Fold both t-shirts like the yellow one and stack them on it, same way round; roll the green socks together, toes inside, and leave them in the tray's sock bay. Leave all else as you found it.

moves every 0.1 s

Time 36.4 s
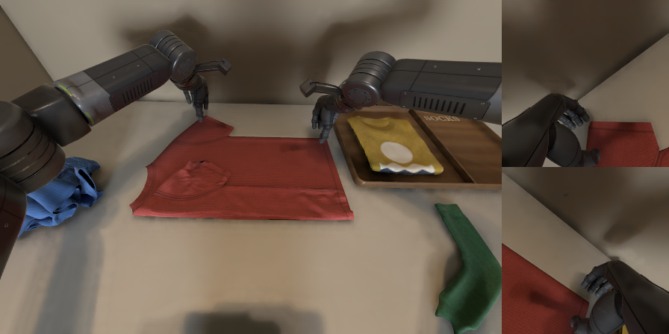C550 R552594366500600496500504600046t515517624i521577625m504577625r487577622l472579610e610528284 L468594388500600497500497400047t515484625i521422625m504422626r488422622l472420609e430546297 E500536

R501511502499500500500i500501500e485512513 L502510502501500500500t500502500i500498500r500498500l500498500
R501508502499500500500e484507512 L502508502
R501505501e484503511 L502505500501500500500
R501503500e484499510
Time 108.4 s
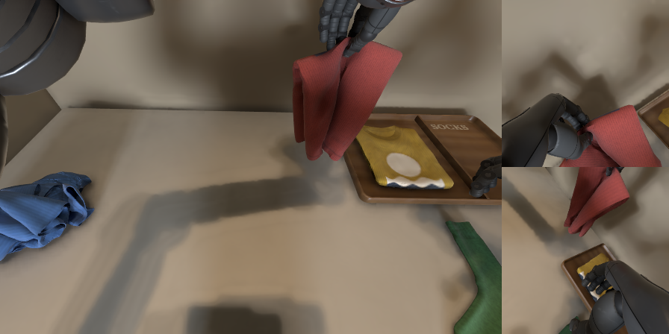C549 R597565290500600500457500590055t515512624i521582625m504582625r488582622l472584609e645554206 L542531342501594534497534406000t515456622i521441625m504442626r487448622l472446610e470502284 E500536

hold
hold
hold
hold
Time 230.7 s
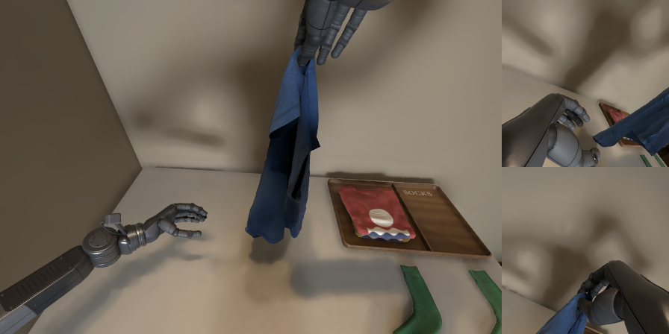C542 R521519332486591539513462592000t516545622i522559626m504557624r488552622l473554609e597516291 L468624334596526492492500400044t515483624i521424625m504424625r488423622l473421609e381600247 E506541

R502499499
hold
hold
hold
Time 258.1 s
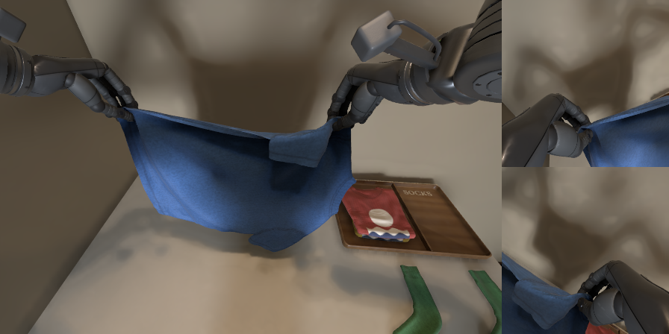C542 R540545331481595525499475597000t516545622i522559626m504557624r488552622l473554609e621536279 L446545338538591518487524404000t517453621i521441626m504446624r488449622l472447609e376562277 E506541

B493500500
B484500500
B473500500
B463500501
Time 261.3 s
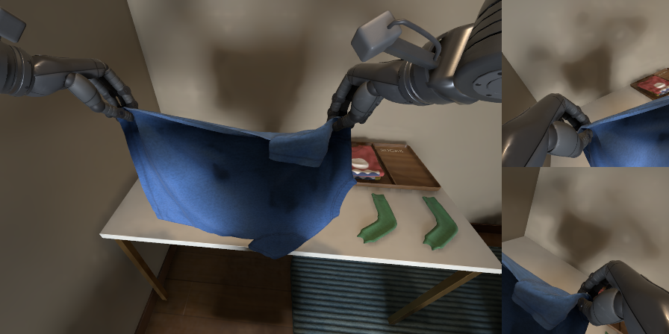C542 R540545331481595525499475597000t516545622i522559626m504557624r488552622l473554609e621536279 L446545338538591518487524404000t517453621i521441626m504446624r488449622l472447609e376562277 E506541

R501511499e496522508 L501510499e500512501
R500518499e495532510 L500518499e501520502
R501523500e496535509 L500523499e500525501
R501529500e497539509 L500529500e499528499
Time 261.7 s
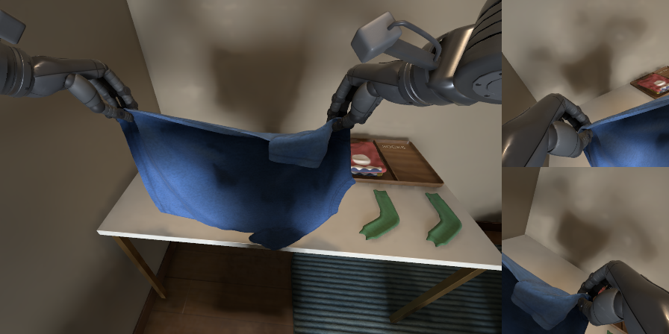C542 R540546331481595525499475597000t516545622i522559626m504557624r488552622l473554609e619542282 L446546338538591518487524404000t517453621i521441626m504446624r488449622l472447609e376564277 E506541

R501529499e497538508 L501529500e499527499
R501528499e497535508 L501528500e499526500
R501524500e497532508 L501524500e500525502
R501522500e497529508 L501522499e500524504
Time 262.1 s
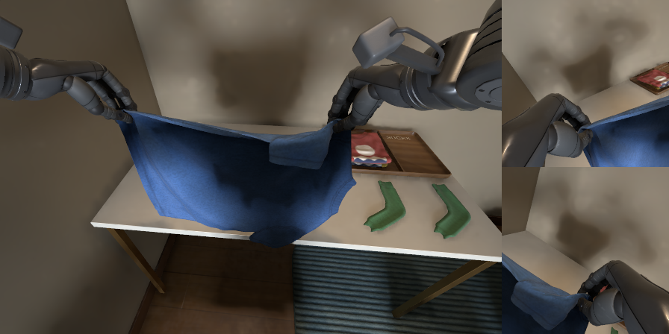C543 R540547329481595525499474597000t516545622i522559626m504557624r488552622l473554609e618545283 L446547336538591518488524404000t517453621i521441626m504446624r488449622l472447609e375563275 E506541

R501523500499500500500e497529508 L501522499e500524504
R501524500e497530509 L501524499499500500500e500525503
R501522500e497529509 L501522500e500522503
R500519499e497525508 L501519500e499520503
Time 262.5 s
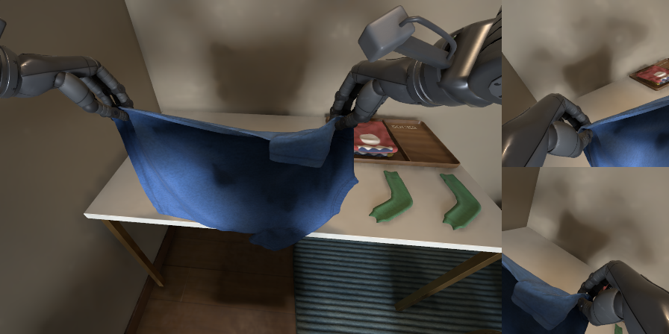C544 R539547326481595524499475597000t516545622i522559626m504557624r488552622l473554609e617547283 L446547333538591517488524404000t517453621i521441626m504446624r488449622l472447609e375563273 E506541

R501521499e497526509 L501519499e499521502
R501519499e497526510 L500518499e499521503
R501516499e495525511 L500516499e500520505
R500511498501500500500e494521512 L501511498501500500500e501518507
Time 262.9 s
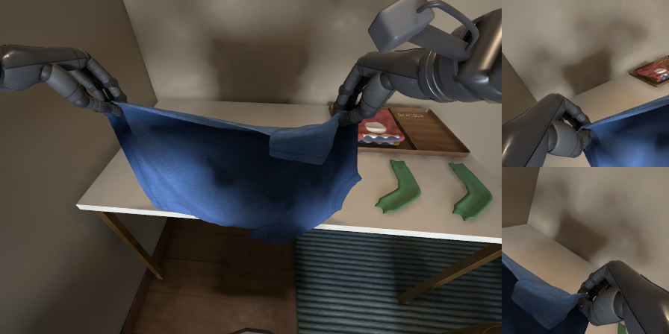C546 R539545322481595524499475597000t516545622i522559626m504557624r488552622l473554609e615548283 L445545330538591518488524404000t517453621i521441626m504446624r488449622l472447609e374562271 E506541

Re495513509
R501500498
hold
L501499498
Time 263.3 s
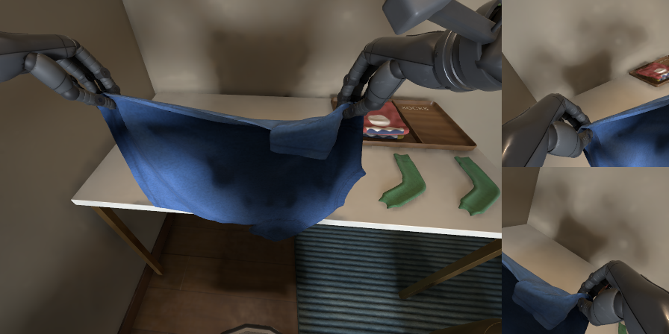C547 R539542320481595525499474597000t516545622i522559626m504557624r488552622l473554609e614547284 L445542328538591518488525404000t517453621i521441626m504446624r488449622l472447609e374561270 E506541

hold
hold
hold
hold
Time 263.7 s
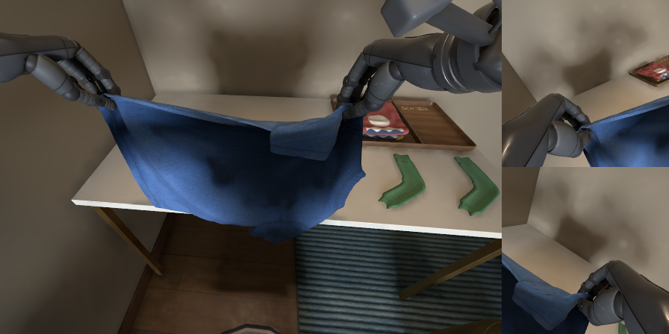C547 R539543320481595525499475597000t516545622i522559626m504557624r488552622l473554609e614547284 L445542327538591518488524404000t517453621i521441626m504446624r488449622l472447609e374561270 E506541

hold
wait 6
R500506499e505500496 L500506499500500501500
R500513499e509500492 L500513500
R500518499e510503491 L500518500500500501500
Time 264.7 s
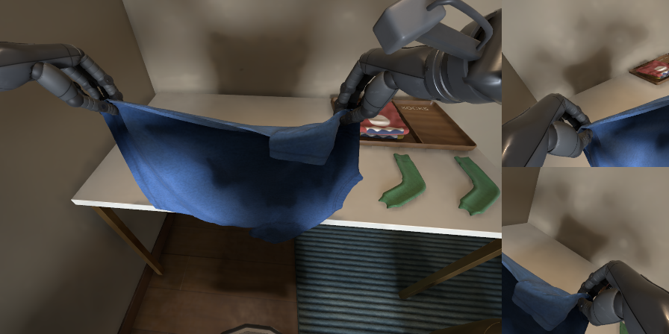C547 R538546320482595525499475597000t516545622i522559626m504557624r488552622l473554609e615547282 L445546328537591518487524404000t517453621i521441626m504446624r488449622l472447609e373561268 E506541

R500519500 L500519500501500501500
R500521501 L500521500501500502500
R500523501 L500523501500501502500
R500524502 L500524502500501502500e493496480
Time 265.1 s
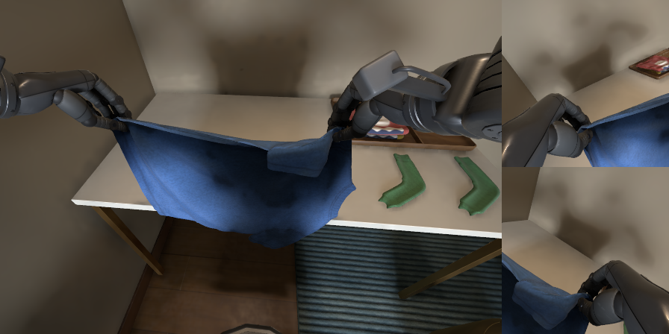C547 R538555321481595525499475597000t516545622i522559626m504557624r488552622l473554609e617551280 L445555328535592518486524404000t517453621i521441626m504446624r488449622l472447609e370562261 E506541

R500525502 L500524503
R501526502 L501525503501500502500
R501526503 L501526503
R501528504 L501527505500500502500
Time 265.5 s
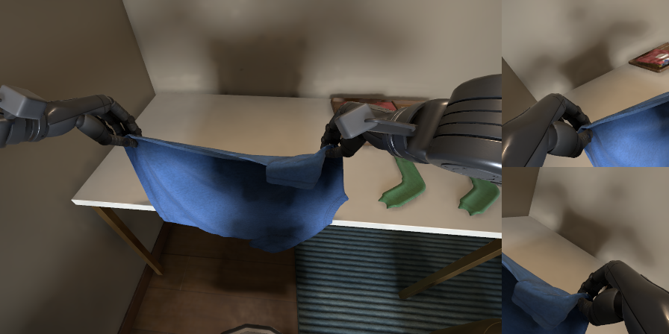C547 R538566322481595525499475597000t516545622i522559626m504557624r488552622l473554609e619558278 L445566330533592519485525404000t517453621i521441626m504446624r488449622l472447609e368560254 E506541

R501529505 L501528506
R502530507 L502530508500500502500
R502530510 L502530509
R502530511 L502530510501499502500
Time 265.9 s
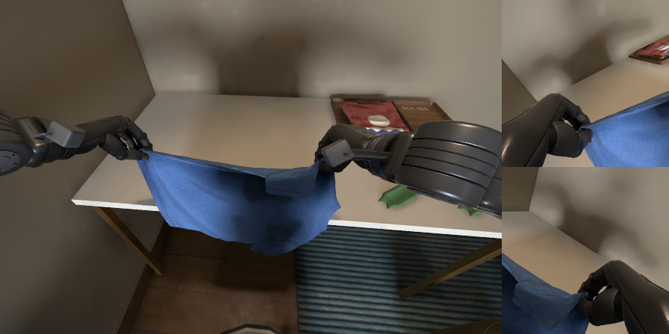C547 R538578326481595525499475597000t516545622i522559626m504557624r488552622l473554609e620566275 L445578333531593519485524404000t517453621i521441626m504446624r488449622l472447609e368562252 E506541

R502530512 L502530512
R502529513 L502528513501500502500
R502528514 L502528514
R502526515 L502526514501500502500
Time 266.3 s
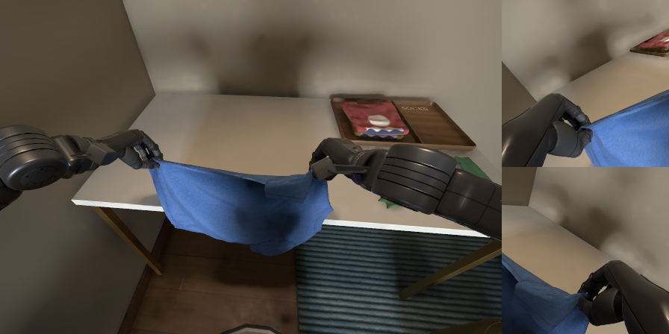C547 R539590331481595525499475597000t516545622i522559626m504557624r488552622l473554609e621573272 L445590339529594520484525404000t517453621i521441626m504446624r488449622l472447609e370570255 E506541

R502524515 L502525515
R502523516 L502522516
R502521517 L502521517500500501500
R502520518 L503519518501500502500
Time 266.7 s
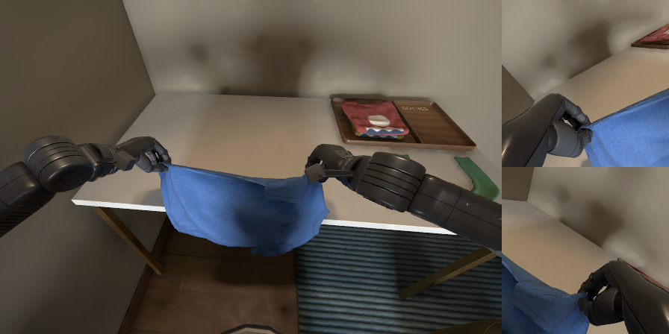C547 R539599338482595525499475597000t516545622i522559626m504557624r488552622l473554609e620578271 L446599346528594520484525404000t517453621i521441626m504446624r488449622l472447609e374579258 E506541

R502519519 L503518520
R503517520 L503517520501500502500
R503516520 L502516521
R503515520 L502514520
